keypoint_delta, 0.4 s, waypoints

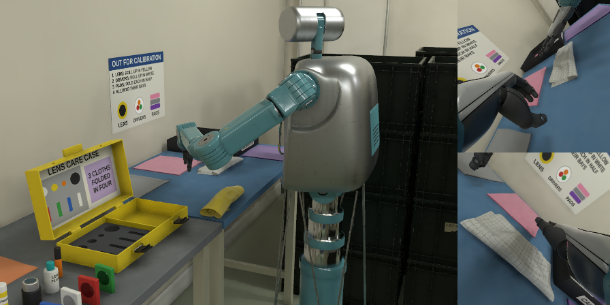R 1 606 2172, -17 98 7, -90 -18 39, 29, tips 55 104 74, 27 143 97, 4 153 102. L -150 575 1959, -4 97 25, 15 26 -96, 40, tips 15 -19 124, 21 -74 125, 4 -74 125. Base. Camera 1462, 0 26 97, 100 -1 0

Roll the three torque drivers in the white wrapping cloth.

R517518494489500506482491509t500500500i500500500m500500500 L500500500t500500500i500500500m500500500 B500500500
